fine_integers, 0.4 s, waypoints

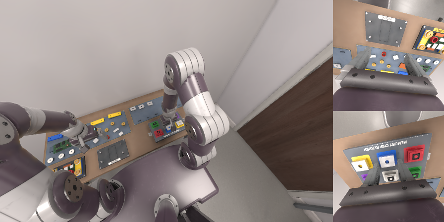R 300 -186 61, 0 0 -100, 0 100 0, 50. L 332 219 164, 0 0 -100, 0 100 0, 94. Base. Camera 5 -30 744, 49 -24 -84, -43 -90 0
30033,-18624,6097,-21,31368,-27,5018,33219,21892,16425,1,31394,58,9400,0,0,0

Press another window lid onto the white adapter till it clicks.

44877,-16359,6321,1151,31367,-9,5018,33273,21906,16390,1,31396,66,9400,2,-4,-3
